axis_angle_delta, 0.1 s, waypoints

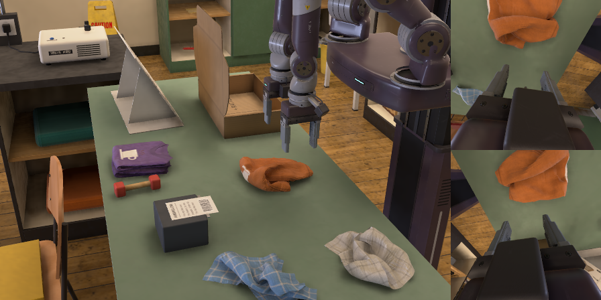R 314 -74 155, 0 -1 -100, 100 -1 0, 69. L 326 99 153, -1 0 -100, -100 -1 1, 69. Base. Camera 861 1288 815, -24 -85 -47, -96 27 -1

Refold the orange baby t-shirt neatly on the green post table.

right position: -3.0 0.6 -3.4; rotation: -0.01 -0.40 0.92 0.6
left position: -3.2 -1.6 -3.2; rotation: -0.26 -0.26 -0.93 0.4
base: 0.0 0.1 0.0
